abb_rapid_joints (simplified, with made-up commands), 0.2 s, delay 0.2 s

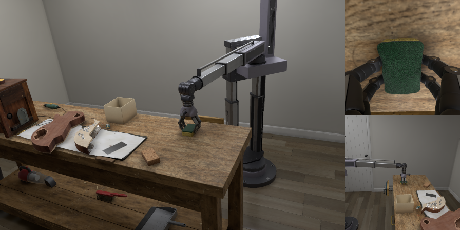R joints 54 232 269 0 -90 80, 631 -790 19, 0 0 -100, -69 -72 0, 53, tips 18 -35 147, 18 34 147, -18 34 147, -18 -34 147. Torso joints 885. Camera 2010 -1247 785, -88 23 -42, 29 95 -10
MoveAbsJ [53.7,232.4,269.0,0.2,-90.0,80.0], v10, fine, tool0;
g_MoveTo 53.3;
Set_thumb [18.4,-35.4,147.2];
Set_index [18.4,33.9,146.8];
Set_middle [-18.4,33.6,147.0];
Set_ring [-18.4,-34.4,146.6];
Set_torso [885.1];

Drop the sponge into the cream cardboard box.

MoveAbsJ [57.1,239.1,275.1,0.0,-90.1,76.6], v200, fine, tool0;
g_MoveTo 38.0;
Set_thumb [18.4,-31.7,146.6];
Set_index [18.4,30.7,146.5];
Set_middle [-18.4,30.4,146.7];
Set_ring [-18.4,-29.8,146.7];
